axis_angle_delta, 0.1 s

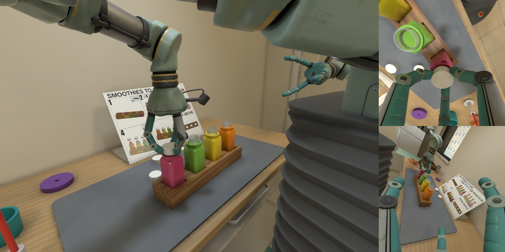R 424 -223 288, 15 99 -8, 99 -15 1, 142, tips 0 -82 147, 71 41 147, -71 41 147. L 367 313 156, -1 0 -100, -98 -21 1, 34, tips 0 25 145, 16 -17 145, -26 -6 145. Base. Camera -33 446 346, 86 -40 -31, -44 -90 -5

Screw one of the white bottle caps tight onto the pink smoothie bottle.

right position: 0.0 0.1 0.0; rotation: -0.90 -0.43 0.05 0.1
left position: 0.1 0.1 0.1; rotation: -0.01 -0.03 -1.00 13.0; gripper: 1.9; thumb: 0.0 -2.1 -1.0; index: -1.5 2.6 -1.4; middle: 3.5 0.2 -1.7
base: 0.0 0.0 0.0
